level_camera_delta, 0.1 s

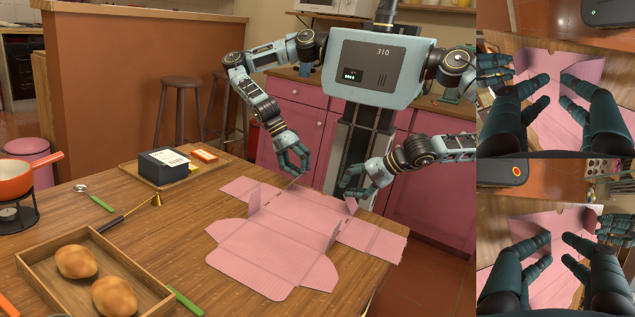R 244 445 987, 56 74 -37, 62 -67 -41, 13, tips 19 -13 130, 19 16 131, -19 16 131, -19 -12 130. L 374 446 898, -56 74 37, 62 67 -41, 14, tips 18 14 131, 19 -16 131, -19 -16 131, -19 13 130. Base. Camera 521, 4 39 92, 100 -10 0

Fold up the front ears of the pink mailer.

R521525485500500500507t500494502i500499500m500499500r500491503 L479524514500500500507t500505501i500500500m500501500r500510502 B500500500
